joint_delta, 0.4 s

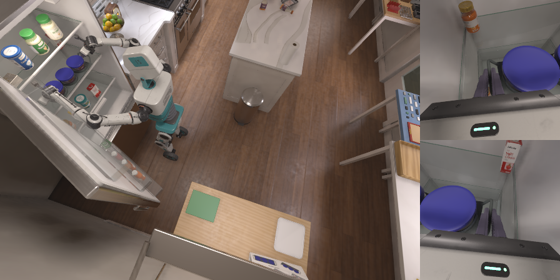R joints 112 15 -77 63 -113 86 -134, 691 -101 539, 70 0 -71, 0 -100 0, 9. L joints 131 42 -115 62 102 -64 17, 700 361 538, 70 -2 -71, -2 -100 0, 9. Torso joints 378. Base. Camera -554 769 1704, 4 -38 -92, -96 -29 8

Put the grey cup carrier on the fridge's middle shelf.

R485469492433486459472491 L459469510436503522471491 B500500500
